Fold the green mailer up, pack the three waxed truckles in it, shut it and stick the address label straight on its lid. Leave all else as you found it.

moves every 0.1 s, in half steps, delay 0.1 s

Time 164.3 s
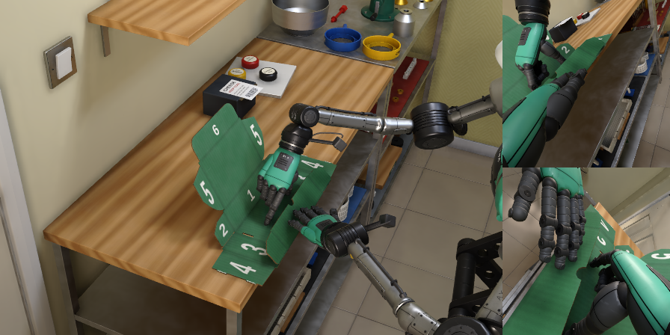C537 R520755554489599505456500410075t514486622i515608622m507544574r490540567l479539560e613722592 L546760524508596526538521410029t556396574i527356597m504347602r484351592l460377584e585712414

Rt510510503i504488504 L510472491494502502500r495504505l500500501
Ri504486504 L524478481496506507500r495503503
Ri503485504 L536494473497508511500
Rt509511503i503484504 L541508468498508513500
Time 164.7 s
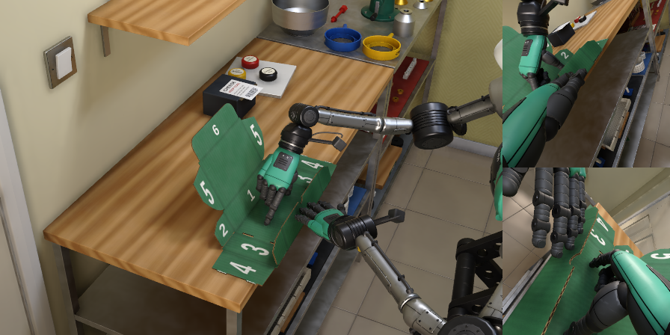C537 R520755554489599505456499410075t515486622i516607623m507544574r490540567l479539560e613722592 L549755521505597524535520408029t556396574i527356597m504347602r481356599l460377585e585709411

L534508465497510511500
R507524502t509512504 L520498461496512509500r502499499
Rt509513504 L502486449494518508500r503498498
Rt509513504 L486476437490524509500r503498498
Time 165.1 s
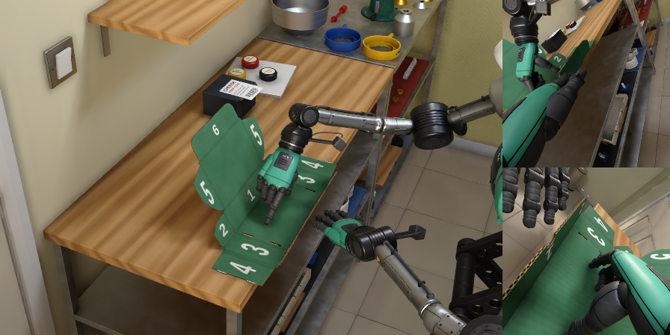C537 R520755553489599504456499410074t515486622i516606623m507544574r490540567l479539560e613723592 L555755513498598521525521406029t556396574i527356597m504347602r480357599l460377585e590701403

Rt509513504i502486504 L457466431485530506500r502499499
L432460430482536501500
Rt509513504 L420456431479538498500
L421458433480538497500
